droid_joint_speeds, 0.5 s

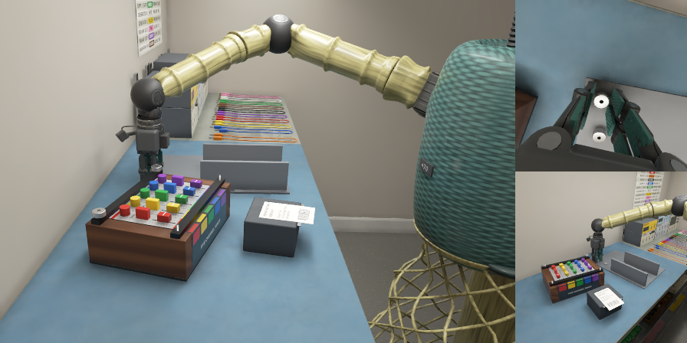R joints 110 35 58 84 -71 -72 49, 864 -217 29, 1 0 -100, -14 -99 0, 28. Torso joints 572. Base. Camera 708 902 511, -11 -92 -38, -99 10 4

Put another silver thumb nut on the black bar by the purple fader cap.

[0.00, 0.00, 0.00, 0.00, 0.00, 0.00, 0.00, 1.00, 0.000, 0.000, 0.000, 0.000]
